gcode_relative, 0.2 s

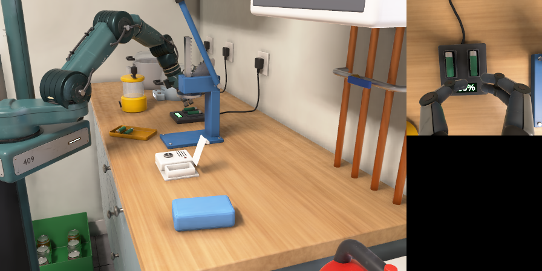R 264 567 973, 27 27 -92, 70 -71 0, 19, tips 0 -17 108, 10 16 109, -10 16 110. Camera 913 -640 1345, -41 85 -34, 90 44 0

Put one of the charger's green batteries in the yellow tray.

G91 G1 X8.7 Y8.5 Z-11.0 A-3.9 B4.1 C-0.3 S18.5
